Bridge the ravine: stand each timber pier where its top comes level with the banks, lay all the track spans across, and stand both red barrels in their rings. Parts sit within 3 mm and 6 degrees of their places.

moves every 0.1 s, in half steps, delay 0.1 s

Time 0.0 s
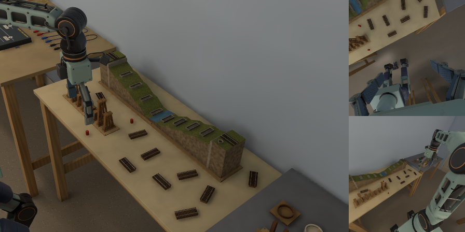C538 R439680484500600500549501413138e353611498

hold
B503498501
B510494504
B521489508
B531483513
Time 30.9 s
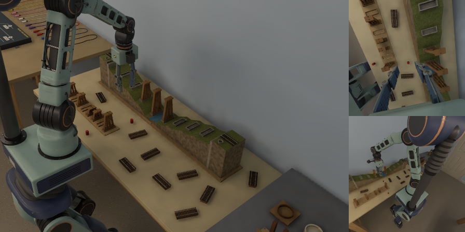C538 R460732598501600501577499564054e423616536

R437536430
R443544436
R451550446
R468548464
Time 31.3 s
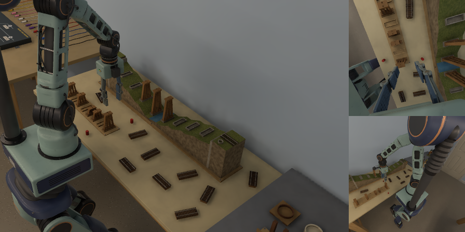C538 R447741584501600500577499564054e419612525

R484542481499500502500
R494524494
R498508499
hold
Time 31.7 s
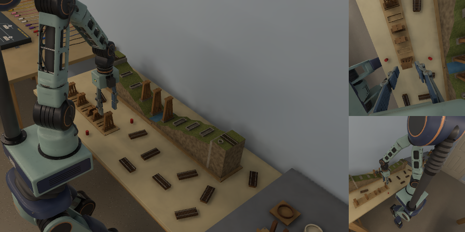C538 R444748580500600500577500564054e419613527

hold
R501520503
R501536503
R500534500
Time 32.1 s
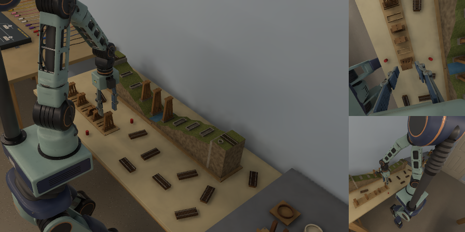C538 R444751580500600500577500564054e420613529

R500518500
R500508500
hold
hold
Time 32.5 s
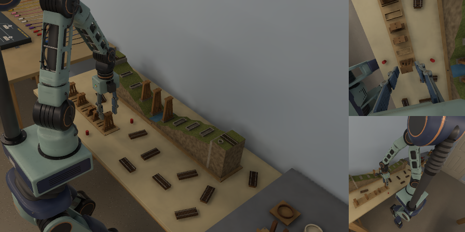C538 R444755580500600500577500564054e421615533

R500500500500500500460
R500500500500500500460
R500500500500500500460
R500500500500500500460
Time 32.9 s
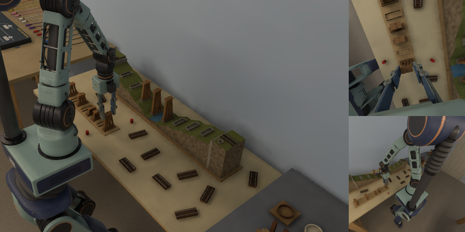C538 R444755580500600500577500564035e421615533

hold
hold
hold
hold
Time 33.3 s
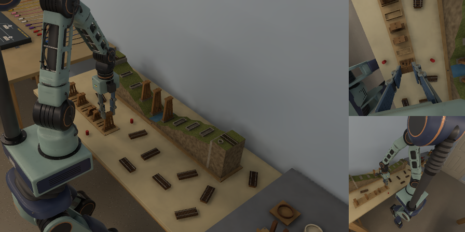C538 R444755580500600500577500564034e421615533

R500480500
R506460499
R532452494
R565454491
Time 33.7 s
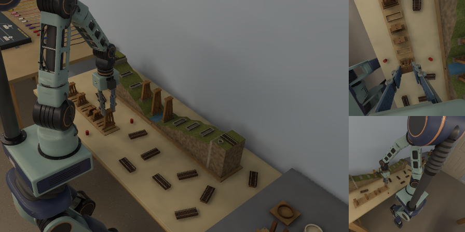C538 R445749580500600500577500564034e420613530

R591460486
R606468481
R610474479
R607478479e523508516
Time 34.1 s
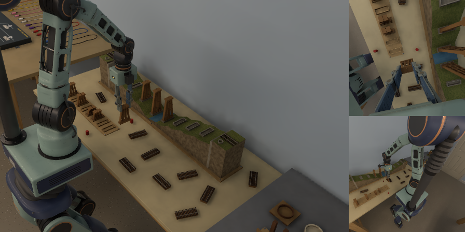C538 R465741577499600500577500564034e423613526

R604480480
R600480482
R604480484
R603480489
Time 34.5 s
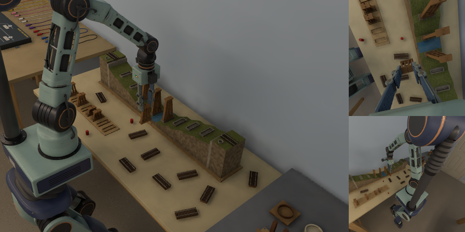C538 R487736573499600500577501564034e429615530

R601482497
R603484505
R598492516
R587498526
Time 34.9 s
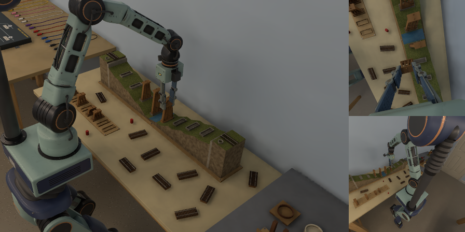C538 R512733574499600500577501564034e444622538

R560510525
R535518519
R514516511
hold
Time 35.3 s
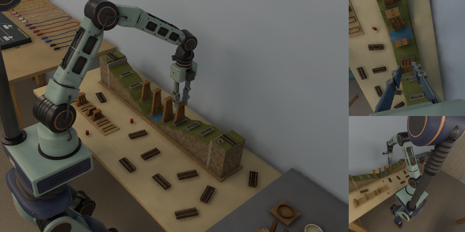C538 R521735577499600500577500564034e450627543

hold
hold
hold
hold
R500506500
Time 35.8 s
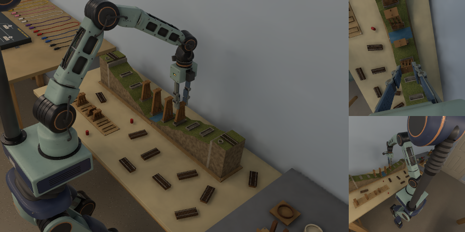C538 R521735578500600500577500564034e450627543

R500514500
R500518500
R500518500
R500516500
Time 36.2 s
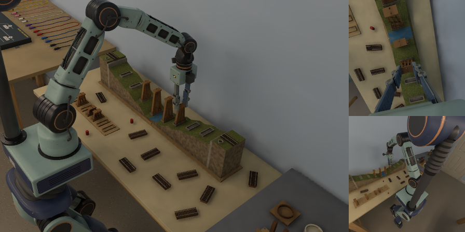C538 R521738578500600500577500564034e451628544

R500512500
hold
R500502500
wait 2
R500502500498500499520
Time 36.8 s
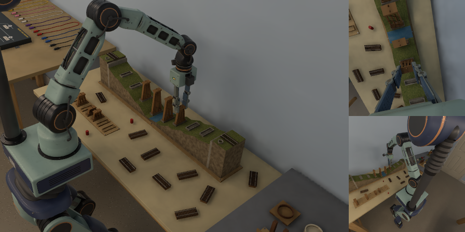C538 R521740578500600501577500564034e452629544

hold
hold
hold
hold
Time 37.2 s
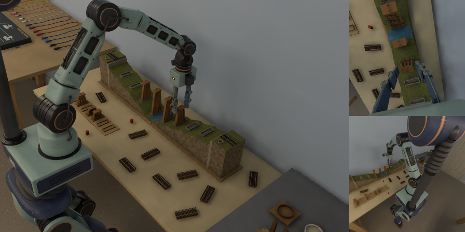C538 R521740578501600500577500564054e452629544

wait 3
R500476500e493496500
R496452502e483488494
R475440513e470478488
R449444525e457472485
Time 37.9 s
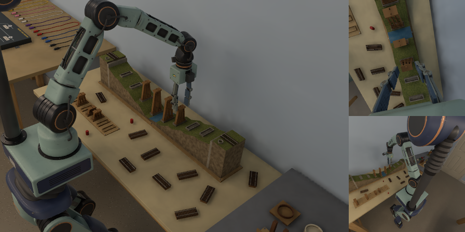C538 R521735578500600500577500564054e450627544

R418462541e448472489
R397482552e444476491
R394502554e449482494
R397512552501500503500e458486500
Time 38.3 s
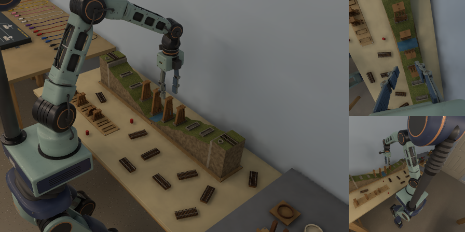C538 R505727586501600500577499564054e439621541

R398516550
R400518551
R401518549
R400520551
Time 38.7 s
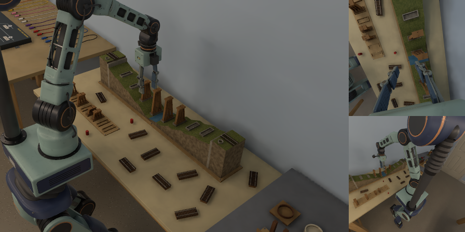C538 R483730597500600500577500564054e430619541

R401518549
R401518549
R398518550
R398518550
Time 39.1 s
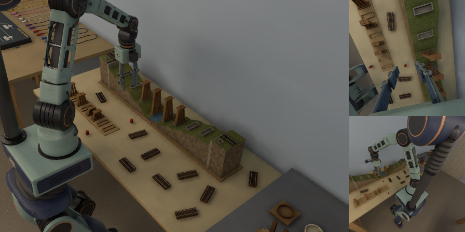C538 R462734608500600500577500564054e424619543

R401518549
R399520548
R401518549e463514529
R401518549
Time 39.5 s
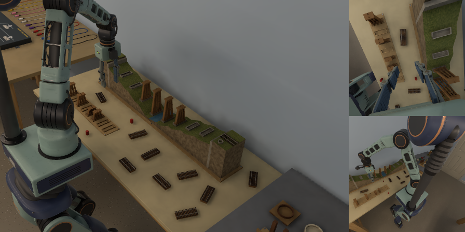C538 R440738618500600499577500564054e418621548

R398518550
R401520549
R399520548
R402522548
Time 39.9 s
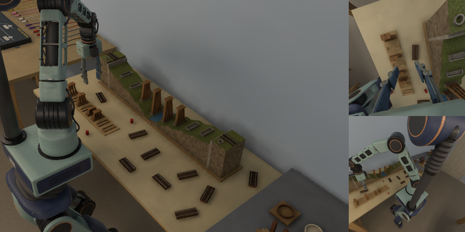C538 R418742629500600499577500564054e410625556

R404526549
R412532544
R433536532
R462534519
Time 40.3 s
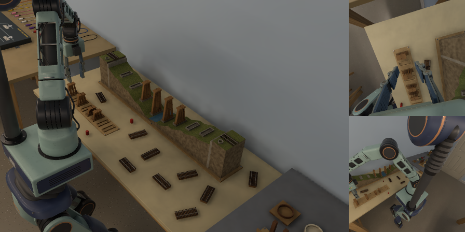C538 R398748639500600499577500564054e401633565

R482522510
hold
R500500500
hold
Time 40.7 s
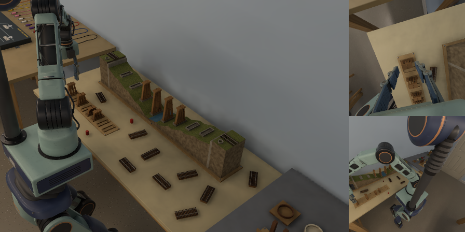C538 R392753642500600499577500564054e399636568

R502502501
R503518499
R503534499
R503534499
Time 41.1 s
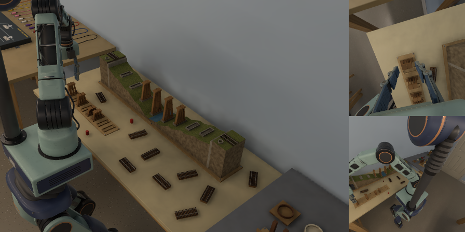C538 R393754642500600500577500564054e399637569

R500520500e491508506
R500508500
hold
hold
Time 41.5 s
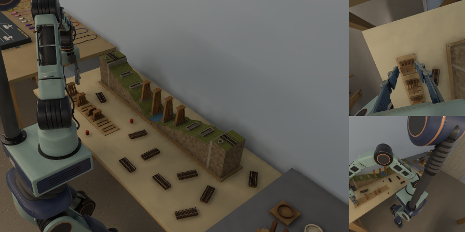C538 R393759642500600500577500564054e398639571

R502498501500500500460
R500498500500500500460
R500500500500500500460
R500500500500500500460
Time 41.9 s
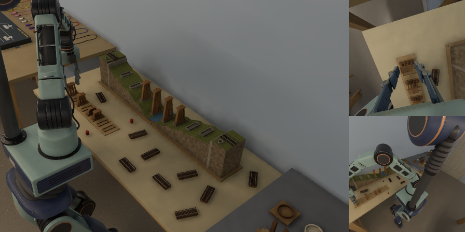C538 R393759642500600500577500564046e398639571

R500500500500500500465
hold
hold
hold
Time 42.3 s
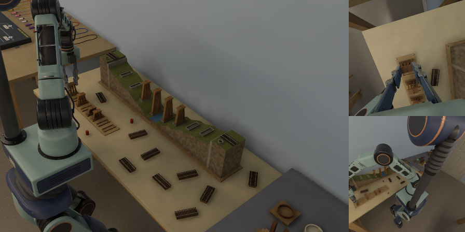C538 R393759642500600500577500564034e398639571

R500480500
R503456499
R513432498
R525422497
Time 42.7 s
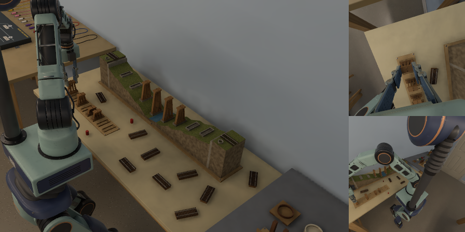C538 R393754642500600500577500564034e399637569

R551420494
R573432489
R589450485
R594462481
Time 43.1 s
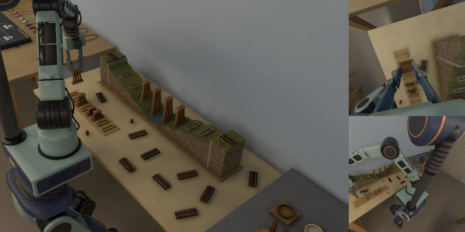C538 R403738640500600500577500564034e404630562

R598474478
R600480479
R600486482
R602488483e528496494
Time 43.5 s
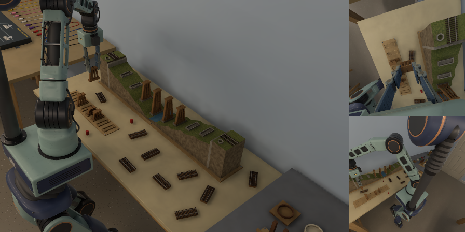C538 R424732636499600500577501564034e413626557

R601488485e527500498
R603488489
R603492498
R603496508
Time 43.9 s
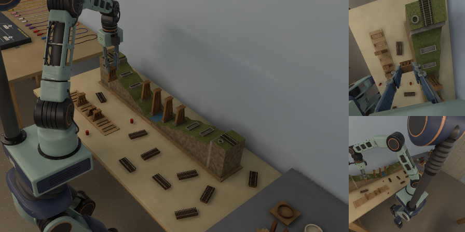C538 R446729633499600500577501564034e420626557

R593508520
R584520528
R555532525
R525534516
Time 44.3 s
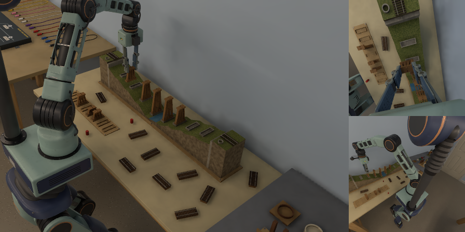C538 R467730637499600499577501564034e430632563

R507520507
hold
R500500500
hold
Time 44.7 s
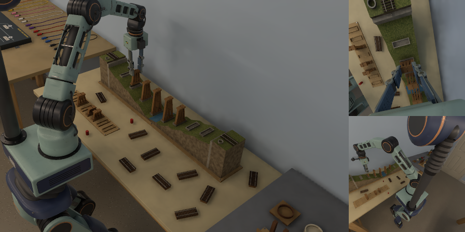C538 R470735639500600500577500564034e432636566

hold
hold
R498508499
R498516499
R500518500
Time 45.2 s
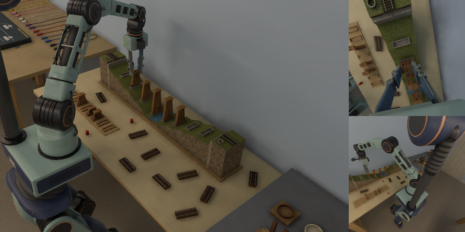C538 R470736639500600500577500564034e432636566

R500516500
R500514500
R500514500
hold
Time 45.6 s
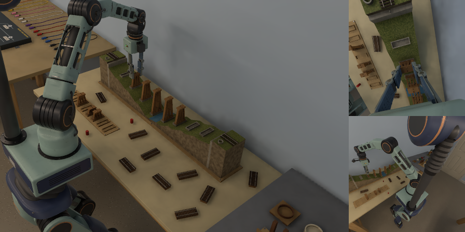C538 R470740639500600500577500564034e432637567

hold
R500504500500500500520
hold
hold
hold
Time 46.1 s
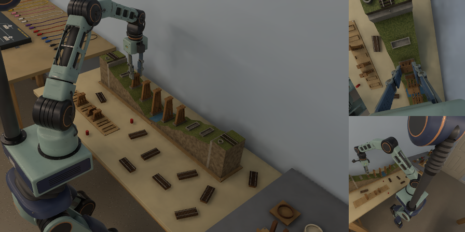C538 R470740639500600500577500564034e432637567

hold
hold
hold
hold
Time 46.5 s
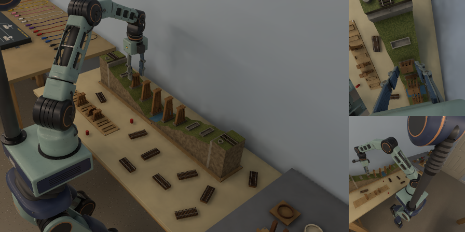C538 R470741639500600500577500564054e432637567

hold
hold
R500476500
R496454500
R474444493
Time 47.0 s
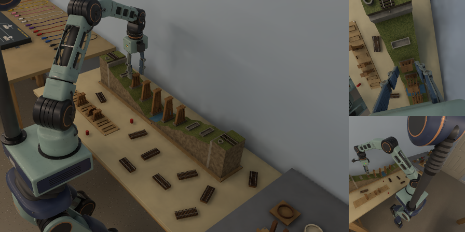C538 R470737639500600500577500564054e432636567

R445452487
R413474481e451466469
R393500476
R388522475
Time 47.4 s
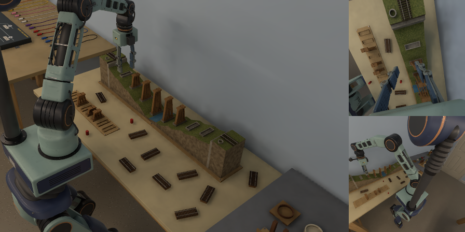C538 R456730635500600500577500564054e425630561

R395530475
R399536477
R399538477
R400540478
